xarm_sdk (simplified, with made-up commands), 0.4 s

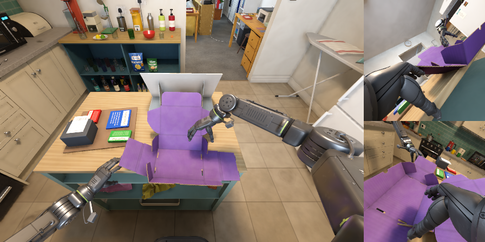R 506 -84 970, -26 2 -96, 11 99 -1, 81, tips 13 -10 103, 18 89 104, 3 89 105, -10 90 102, -24 87 86. L 386 263 902, 60 -39 -70, -59 38 -71, 81, tips 13 11 103, 18 -85 105, 3 -90 105, -11 -90 102, -24 -88 86. Base. Head 0 47. Camera 133 1 1493, 68 0 -73, 0 -100 0
right.set_servo_cartesian([505.9, -83.7, 970.2, -179.2, -15.2, 173.4])
right.set_gripper_position(850)
right.move_thumb(13.1, -10.2, 103.1)
right.move_index(18.2, 89.1, 104.2)
right.move_middle(3.2, 89.5, 105.3)
right.move_ring(-10.5, 90.0, 102.4)
right.move_little(-23.6, 86.7, 86.5)
left.set_servo_cartesian([385.8, 263.1, 901.5, -134.7, -0.2, -122.8])
left.set_gripper_position(850)
left.move_thumb(12.6, 10.7, 103.1)
left.move_index(17.8, -85.4, 105.4)
left.move_middle(3.0, -90.0, 104.7)
left.move_ring(-10.8, -89.9, 102.1)
left.move_little(-23.9, -88.2, 85.6)
base.move(0.0, 0.0, 0.0)
head.move(0.0, 46.9)

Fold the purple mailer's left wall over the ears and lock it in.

right.set_servo_cartesian([528.5, -105.9, 971.2, -179.4, -21.5, 175.6])
right.move_thumb(13.7, -9.8, 103.1)
right.move_index(18.1, 88.6, 104.4)
right.move_middle(3.2, 89.3, 105.3)
right.move_little(-23.7, 86.8, 86.1)
left.set_servo_cartesian([385.9, 263.2, 901.2, -134.7, -0.2, -122.8])
left.move_thumb(12.7, 10.2, 103.3)
left.move_index(18.0, -88.9, 103.9)
left.move_middle(3.7, -90.1, 105.4)
left.move_little(-24.0, -88.4, 85.7)
base.move(0.0, -0.1, 0.0)
